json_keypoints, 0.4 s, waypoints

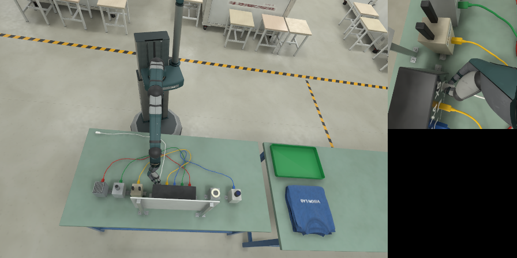R 826 -161 880, 76 32 -56, -30 -60 -75, 1, tips 16 36 123, 16 59 125, 7 45 63. Base. Camera 1207 -237 2248, -45 26 -85, 30 95 14
{"arm": {"points": [734.3, -199.9, 946.9, 829.1, -155.0, 887.7, 822.9, -167.6, 871.9], "thumb": [15.6, 36.1, 123.5], "index": [15.7, 59.0, 125.3], "middle": [6.7, 45.5, 62.7]}, "base": [0.0, 0.0, 0.000]}

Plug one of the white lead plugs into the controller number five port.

{"arm": {"points": [732.7, -200.9, 947.9, 829.8, -152.0, 894.1, 819.6, -172.7, 868.2], "thumb": [15.3, 23.3, 123.6], "index": [15.4, 70.4, 124.6], "middle": [6.8, 43.5, 65.7]}, "base": [0.2, 0.0, 0.000]}
